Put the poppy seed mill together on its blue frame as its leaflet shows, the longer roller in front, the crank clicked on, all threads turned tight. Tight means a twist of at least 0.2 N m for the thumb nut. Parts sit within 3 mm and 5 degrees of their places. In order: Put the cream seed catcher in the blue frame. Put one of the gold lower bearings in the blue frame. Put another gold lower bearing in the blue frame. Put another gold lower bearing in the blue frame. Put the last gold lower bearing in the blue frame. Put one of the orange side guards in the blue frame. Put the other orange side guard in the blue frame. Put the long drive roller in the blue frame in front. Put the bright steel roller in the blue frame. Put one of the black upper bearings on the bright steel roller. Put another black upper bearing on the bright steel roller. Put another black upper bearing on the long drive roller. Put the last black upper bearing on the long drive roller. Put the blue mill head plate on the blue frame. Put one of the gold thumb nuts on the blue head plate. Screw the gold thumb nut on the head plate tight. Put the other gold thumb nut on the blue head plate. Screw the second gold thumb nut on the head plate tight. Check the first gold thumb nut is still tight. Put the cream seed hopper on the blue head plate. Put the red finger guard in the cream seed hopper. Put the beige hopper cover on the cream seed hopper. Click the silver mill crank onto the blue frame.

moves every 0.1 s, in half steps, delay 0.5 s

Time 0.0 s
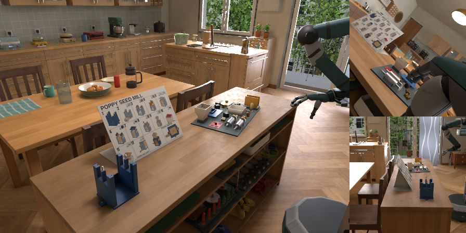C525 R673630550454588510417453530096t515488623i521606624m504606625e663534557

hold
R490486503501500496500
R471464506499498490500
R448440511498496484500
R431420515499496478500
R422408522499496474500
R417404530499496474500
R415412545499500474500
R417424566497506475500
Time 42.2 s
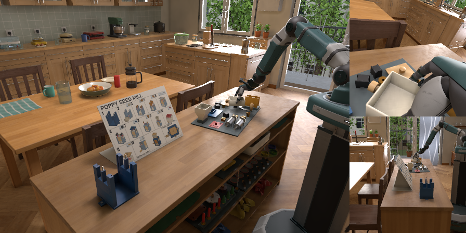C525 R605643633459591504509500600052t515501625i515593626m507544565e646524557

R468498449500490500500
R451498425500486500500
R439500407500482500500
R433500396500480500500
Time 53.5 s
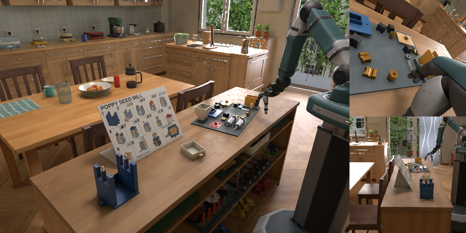C525 R634646595491600498479500598096t515488623i521605624m504606625e655508548

B500500562
B500500553
B500500540
B500500524
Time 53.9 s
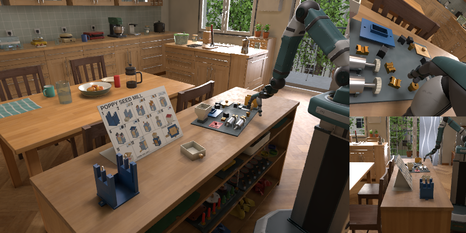C525 R619646585492600497464500593096t515488623i521605624m504606625e647508542

R500500502 B501500509
R502500502 B507500501
B516500499
B526500499
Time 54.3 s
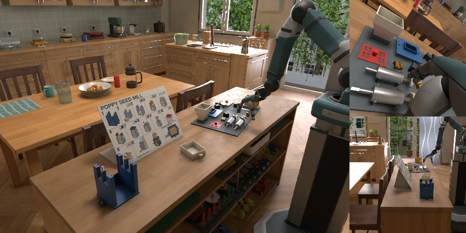C525 R603645570492600496447500585096t515488623i521605624m504606625e639508533

B535500499
B543500500
B550500500
B556500500
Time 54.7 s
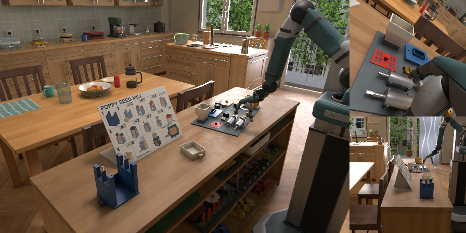C525 R600646566492600495444500583096t515488623i521605624m504606625e637508530

B561500500
B565500501
B568500501
B568500501
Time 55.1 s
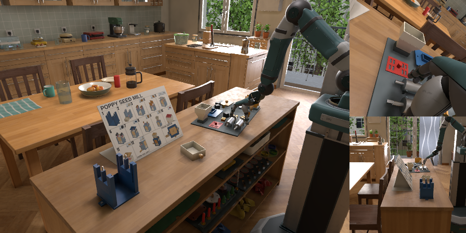C525 R590646555492600495444500583096t515488623i521605624m504606625e627508519

B567500500
B564500500
R500500500 B560500500
B555500500
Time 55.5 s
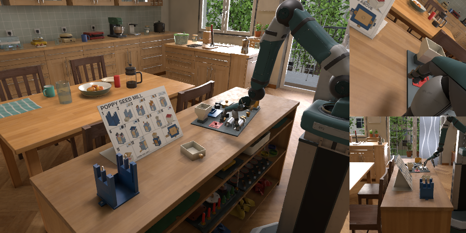C525 R571646536493600495444500583096t515488623i521605624m504606625e609508500

B549500500
B542500501
B533500501
B524500500
